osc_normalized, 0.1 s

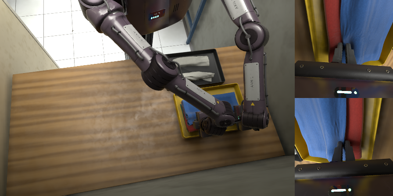R 516 30 57, -28 8 -96, 92 -26 -29, 6. L 566 204 55, -28 8 -96, -92 26 30, 8. Base. Camera 588 -308 1012, -28 17 -94, 43 90 3

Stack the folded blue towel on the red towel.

[-0.001, 0.000, 0.008, 0.000, 0.000, 0.000, 0.88, 0.003, -0.003, 0.005, 0.000, 0.000, 0.000, 0.85, 0.000, 0.000, 0.000]
